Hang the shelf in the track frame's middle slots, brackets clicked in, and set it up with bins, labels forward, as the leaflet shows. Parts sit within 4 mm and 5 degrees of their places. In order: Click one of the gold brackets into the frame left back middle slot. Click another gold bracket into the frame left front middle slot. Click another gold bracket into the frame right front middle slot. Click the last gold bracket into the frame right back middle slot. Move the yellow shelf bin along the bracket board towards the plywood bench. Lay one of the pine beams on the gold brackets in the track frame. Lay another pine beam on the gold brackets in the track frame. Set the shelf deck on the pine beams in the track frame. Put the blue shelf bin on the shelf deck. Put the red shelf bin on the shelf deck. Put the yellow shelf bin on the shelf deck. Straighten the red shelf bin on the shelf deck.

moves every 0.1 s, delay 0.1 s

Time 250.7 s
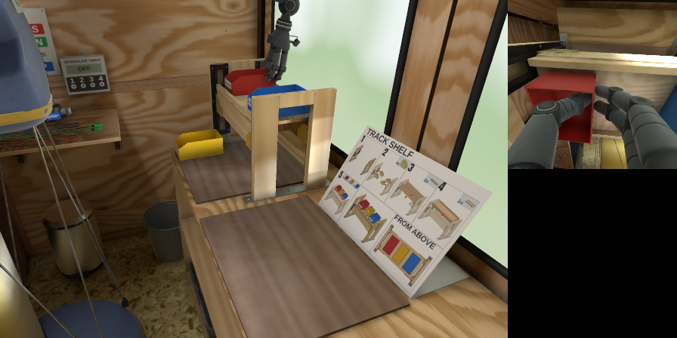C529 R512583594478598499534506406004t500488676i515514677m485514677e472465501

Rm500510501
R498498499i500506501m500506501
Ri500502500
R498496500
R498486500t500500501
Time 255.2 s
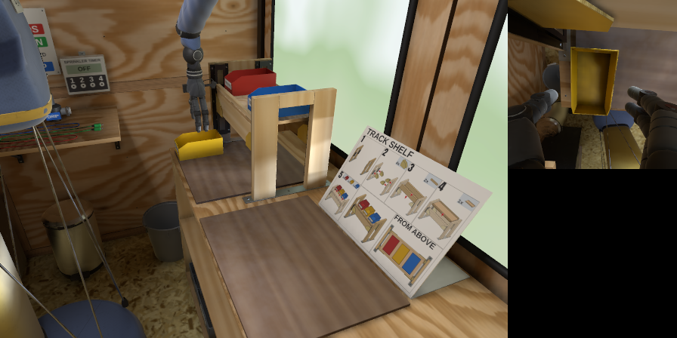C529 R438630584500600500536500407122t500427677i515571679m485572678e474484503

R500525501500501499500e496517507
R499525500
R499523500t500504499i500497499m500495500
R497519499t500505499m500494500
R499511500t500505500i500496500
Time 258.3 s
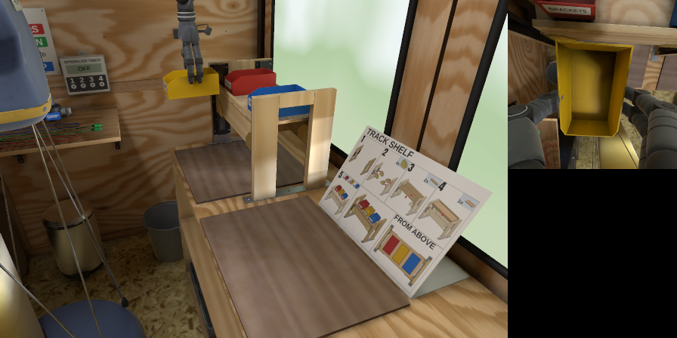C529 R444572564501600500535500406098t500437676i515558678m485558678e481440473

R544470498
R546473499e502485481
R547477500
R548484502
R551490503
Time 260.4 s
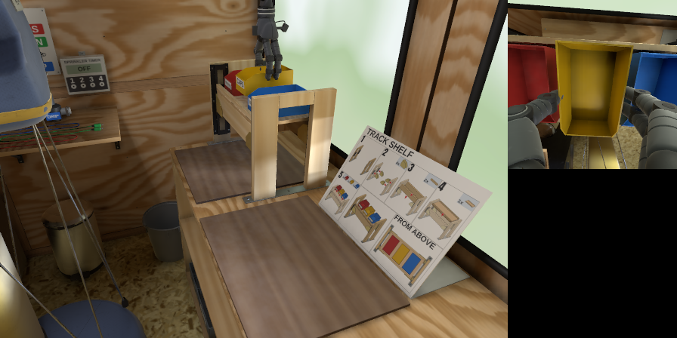C529 R506572568502600500536499407098t500437676i515558678m485558678e486444467

hold
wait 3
R497505500500500501500
R497511500
R497513499500500501500
R498512499
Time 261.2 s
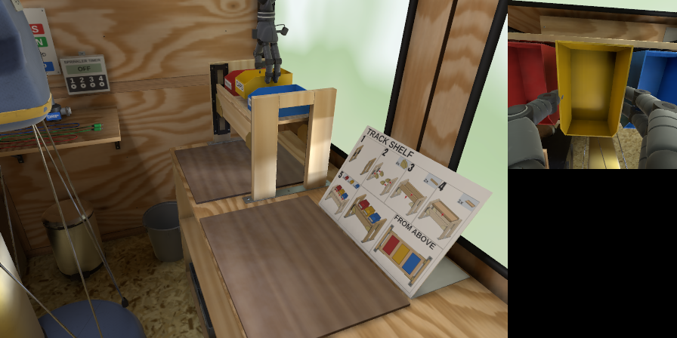C529 R505577567500600500536500407098t500437676i515558678m485558678e487447468

R498510500
R498510500
R497509500
R498507500t500529498i500477499m500477499
Rt500510500i500492500m500492500
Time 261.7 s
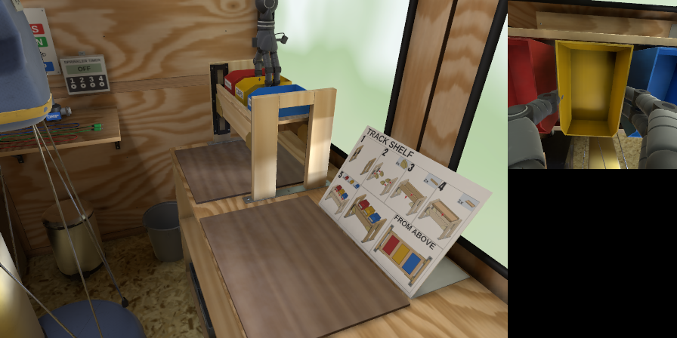C529 R505582567500600500536500407098t500437676i515558678m485558678e488451468

Rt500499500i500501500m500501500
Rt500498500i500502500m500502500
Rt500497500i500503500m500503500
Rt500497500i500504500m500504500
Rt500493500i500508500m500509500
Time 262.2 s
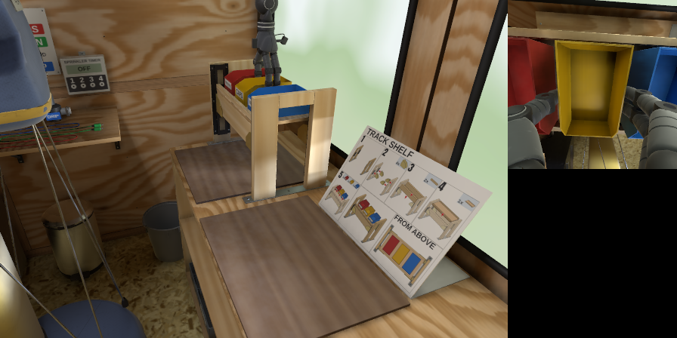C529 R505583567500600500536500407106t500433676i515561678m485561678e488451468

Rt500496500m500507500
R498490501t500498500
R498478501t500501500m500501500
R498468500
R497463499
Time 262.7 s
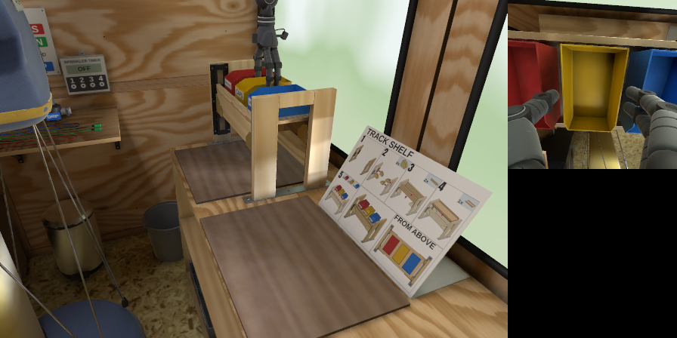C529 R505575567500600500536500407115t500430676i515568678m485568678e487447467

R492461498500500500500t500492500i500508500m500508500
R486462496t500486501i500516500m500516500e494478493
R479467493t500479500i500521500m500521500e494478491
R471471490
R468476489
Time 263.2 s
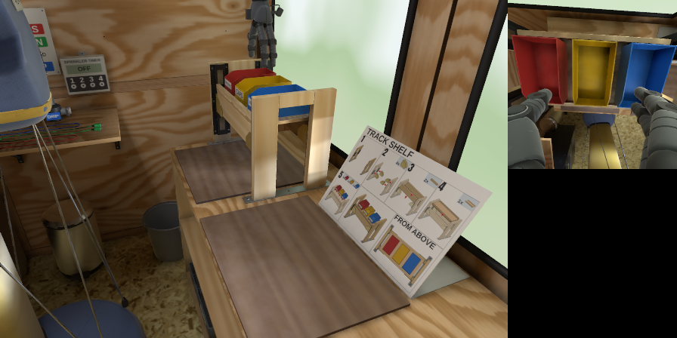C529 R497557564500600501536500407152t500410677i515589678m485589678e484434460

R471479491
R478485493
R485490496
R492495498
hold
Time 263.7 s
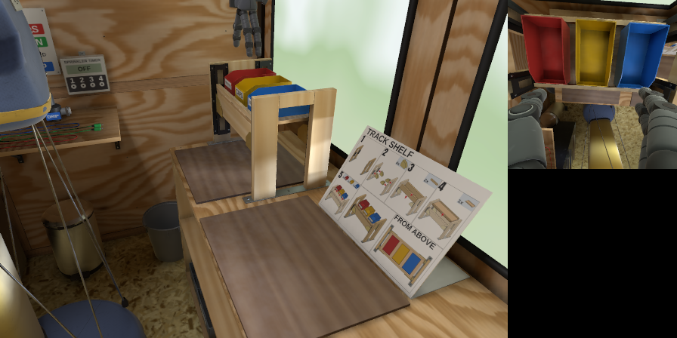C529 R487550560500600500536500407152t500408676i515591678m485590678e483429456

hold
hold
R498504513499500499500t500502500i500498500m500498500
R500510527497500499500t500511500i500490500m500490500
R501516540495500498500t500513500i500488500m500488500
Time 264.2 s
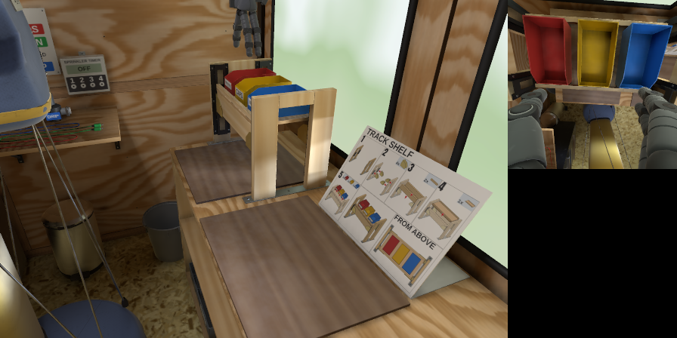C529 R487552566501600498536498407152t500411677i515587678m485587678e481431464

R503519548494500498500t500512500i500489500m500489500
R503521551494500497500t500509500i500489500m500489500
R503520549495500497500t500506500i500490500m500490500
R502518543495500497500t500505500i500496500m500496500
R502516538496500497500t500505500i500496500m500496500
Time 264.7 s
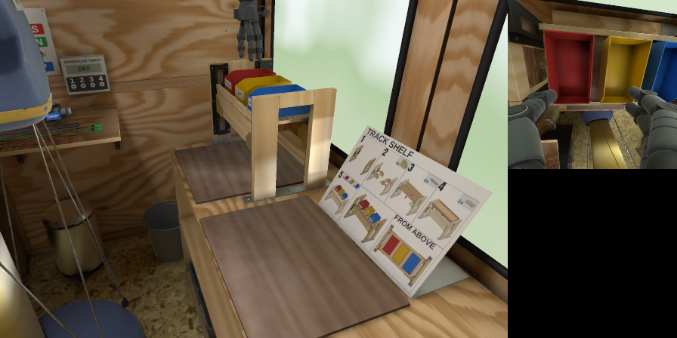C529 R491563591503599487535487407121t500427677i515570678m485570678e466443499

R501512528497500497500t500502501i500495500m500495500
R500507518t500498500i500498500m500498500
R500502508t500499500i500499500m500499500
R500499501t500514501i500490501m500490501
R499498499500500499500t500503500i500501500m500501500
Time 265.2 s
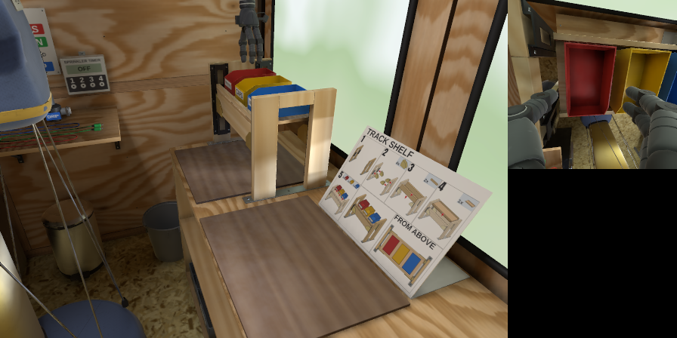C529 R492567601506599484535483408114t500430677i515566678m485566678e457449511

R499499499t500506500i500496500m500497500
Rt500495498i500505499m500505499
Rt500497499
hold
Rm500502500
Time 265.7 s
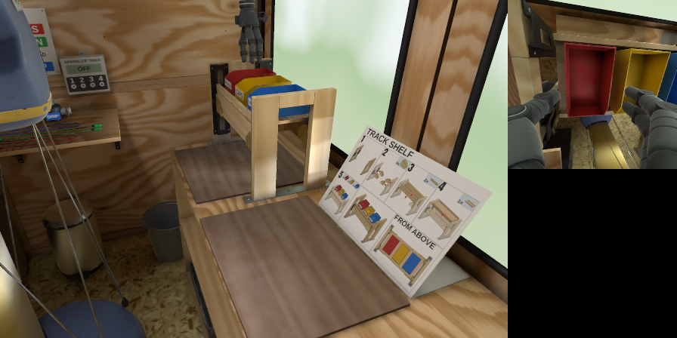C529 R492567601506599484535483408114t500431677i515567678m485568678e457449512

hold
hold
hold
R499499499
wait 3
R500507500
R501516500500499500500
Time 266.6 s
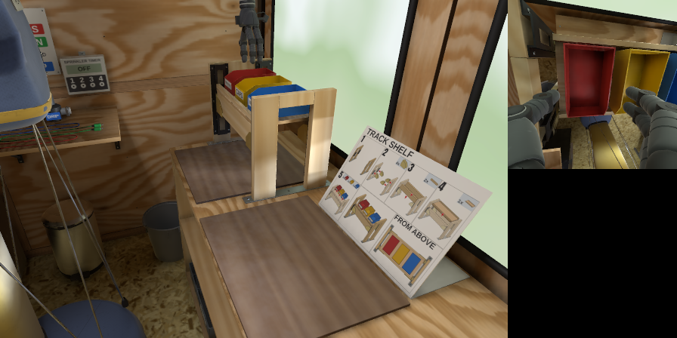C529 R492567600506599484535483408114t500431677i515567678m485568678e458450512

R501522500
R501523500
R499522500
R498521499t500505500i500495500m500496500
R498515499t500506500m500495500
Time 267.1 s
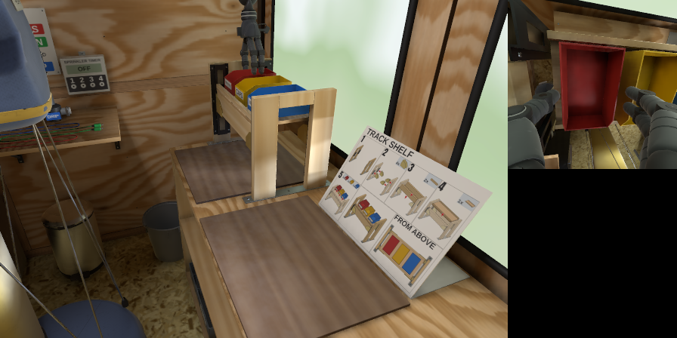C529 R493580601506598484536483408114t500431677i515567678m485568678e459458514

R499510499i500495500
Ri500494500m500495500
Rt500497500m500495500
R499499500i500499500m500495500
Rt500505500i500495500
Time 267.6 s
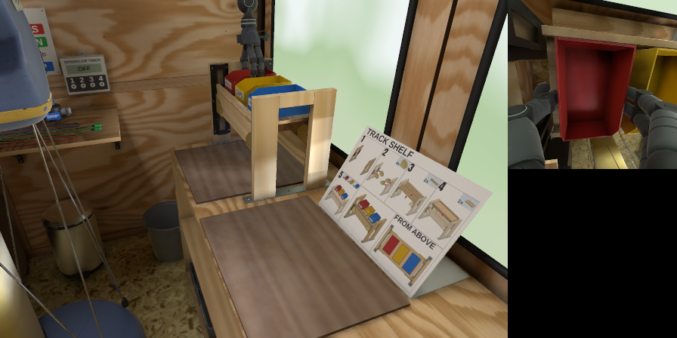C529 R493584600506599484536483408105t500434677i515561678m485561678e460460514

R498499500t500522500i500486500m500488500
Rt500534498i500475499m500476499
Rt500536496i500472498m500472498
R499494499t500537495i500469497m500469497
R499490499t500538495i500469497
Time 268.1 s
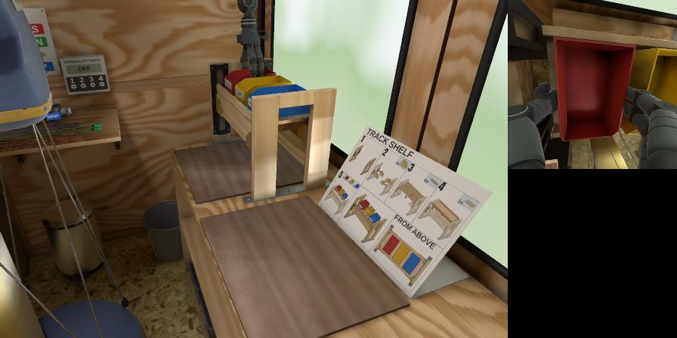C529 R493584601506599484536483408100t500437677i515559678m485559678e460460513

R499489500
R499491500500499500500
R499494499
hold
R499498500
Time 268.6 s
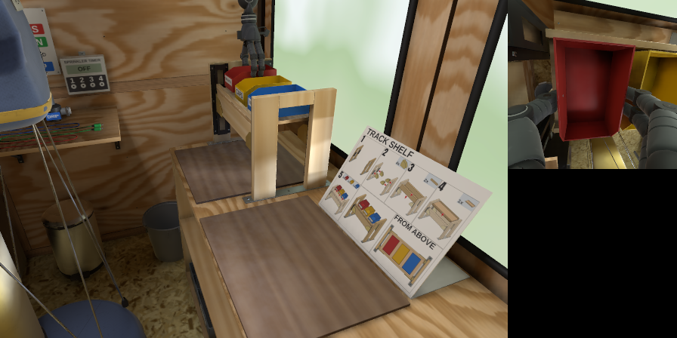C529 R494580600506599484536483408100t500437677i515559678m485559678e459457513

hold
hold
hold
R498503500500501500500
R498507501
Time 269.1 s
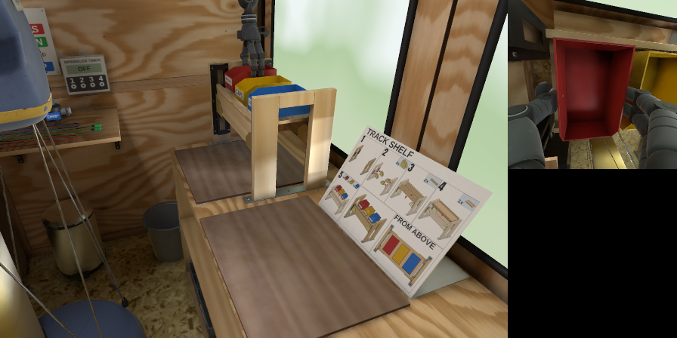C529 R494580601506599484536483408100t500437677i515559678m485559678e459458513

R498509501
R499508500t500529498i500477499m500477499
Rt500510500i500492500m500492500
R498499500t500499500i500501500m500501500
Rt500498500i500502500m500502500
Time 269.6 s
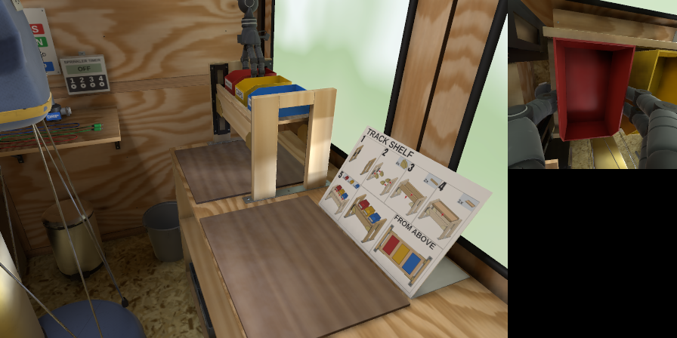C529 R494584601506599485536483408102t500435676i515560678m485560678e459461514

R498499500t500497500i500503500m500503500
Rt500496500i500504500m500504500
Rt500494500i500508500m500508500
Rt500496500i500506500m500506500
Rt500499500
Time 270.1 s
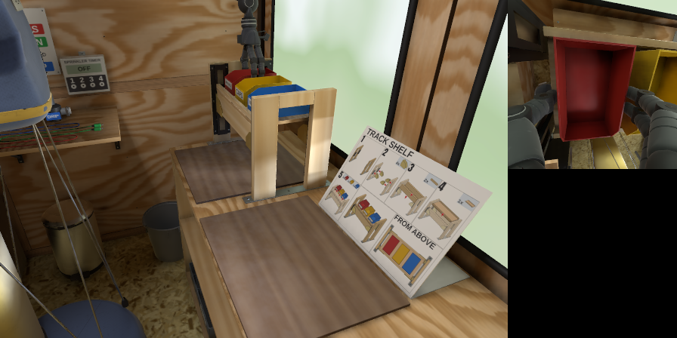C529 R493584601506599484536483408116t500429676i515568678m485568678e459461514

R499497499
R499487499
R499474500
R498464499
R496459496t500498500i500502500m500502500
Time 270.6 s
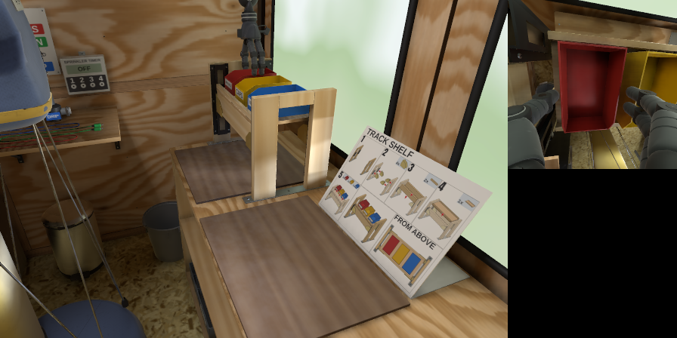C529 R494574601506599484536483408116t500430676i515568678m485568678e458454513

R492460488t500490500i500510500m500510500e497473492
R488464479t500481500i500515501m500515501
R484470470t500483501i500516501m500516501
R482475465i500511501m500511500
R482479465t500496500i500508499m500508499
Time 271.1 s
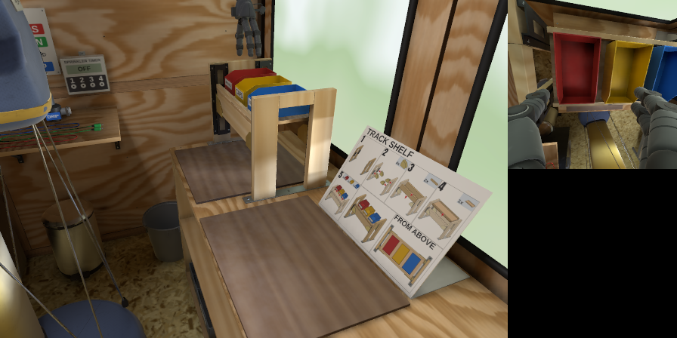C529 R487557589507599485536483408152t500411677i515587679m485586679e463436498

R483481468t500497499
R486486477
R490492486i500501500
R494496494
hold
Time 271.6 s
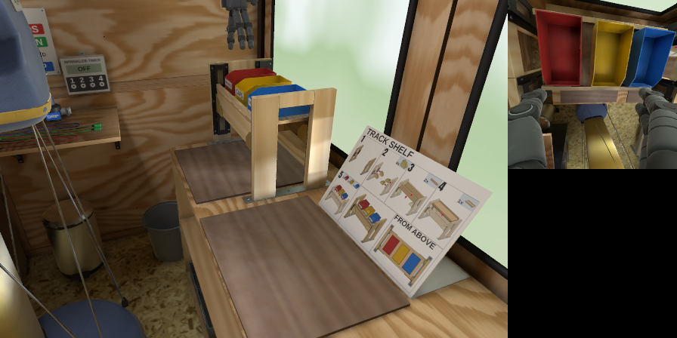C529 R481551578506599485535483408152t500408676i515591678m485591678e467429488

R498499500499500500500
hold
hold
hold
hold
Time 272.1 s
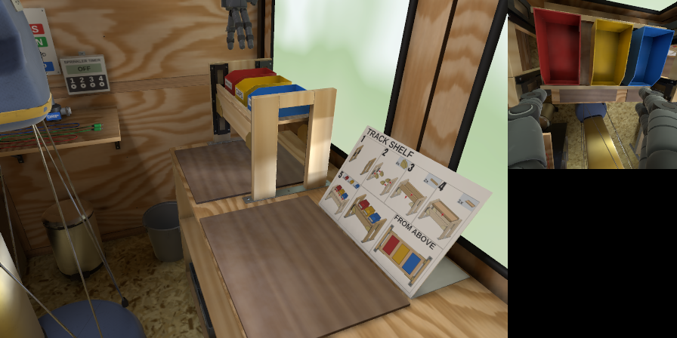C529 R481551578506598484535483408152t500408676i515591678m485591678e467429488

hold
hold
hold
hold
hold
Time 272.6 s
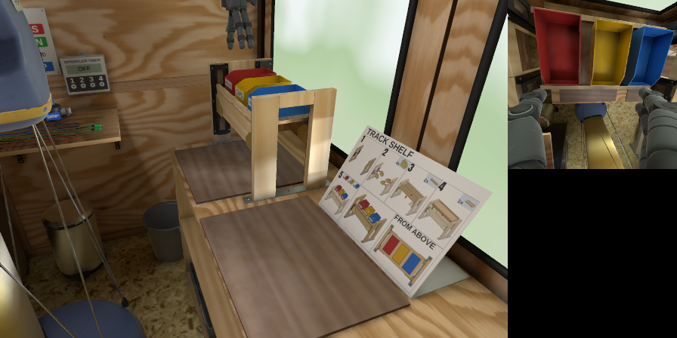C529 R481551578506598484535483408152t500408676i515591678m485591678e467429488

done
